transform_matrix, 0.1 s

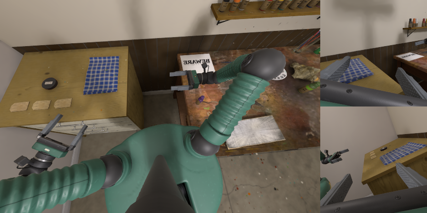R 424 -180 267, 22 97 -8, 95 -24 -21, 106. L 303 359 303, 80 -59 -7, -58 -76 -28, 110. Base. Camera 85 -14 802, 35 -9 -93, -26 -97 0
right matrix: 0.223 0.949 0.224 0.424 0.030 -0.236 0.971 -0.180 0.974 -0.210 -0.081 0.267; gripper: 0.106
left matrix: -0.111 -0.584 0.804 0.303 -0.266 -0.762 -0.590 0.359 0.957 -0.280 -0.071 0.303; gripper: 0.110
base: 0.000 0.000 0.000

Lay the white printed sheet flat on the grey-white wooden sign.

right matrix: 0.286 0.913 0.292 0.439 0.064 -0.322 0.944 -0.203 0.956 -0.252 -0.151 0.256; gripper: 0.094
left matrix: -0.112 -0.583 0.804 0.303 -0.267 -0.762 -0.590 0.358 0.957 -0.281 -0.070 0.303
